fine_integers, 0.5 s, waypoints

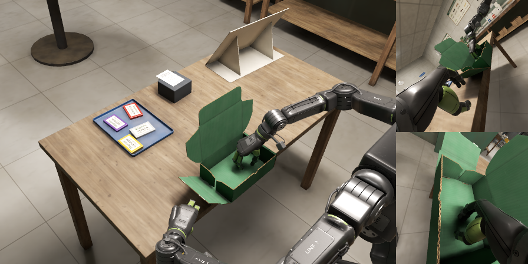R 479 71 819, -4 -7 -100, 51 86 -9, 30, tips 15 25 125, 24 69 125, 6 69 125, -10 40 67, -21 39 60. L 413 444 889, 32 -40 -86, -38 78 -51, 42, tips 15 -18 124, 23 -75 125, 6 -76 125, -10 -40 66, -21 -39 60. Base. Camera -56 936 1921, 50 -53 -69, -70 -71 5
47906,7069,81929,-8271,-30066,1299,2960,1525,2463,12463,2360,6918,12526,648,6928,12542,-988,4021,6666,-2126,3871,5988,41255,44409,88912,-6757,27489,-7132,4230,1512,-1832,12403,2335,-7537,12516,612,-7585,12528,-975,-3998,6607,-2134,-3891,5957,0,0,0

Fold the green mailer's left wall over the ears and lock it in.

47790,6804,81405,-8270,-30034,1518,2986,1538,2449,12466,2391,6958,12543,648,6980,12519,-997,4004,6692,-2056,3872,5951,44708,43730,86128,-4513,28551,-8576,4266,1530,-1803,12396,2334,-7557,12518,609,-7604,12533,-979,-4008,6656,-2113,-3892,5962,8,-4,1
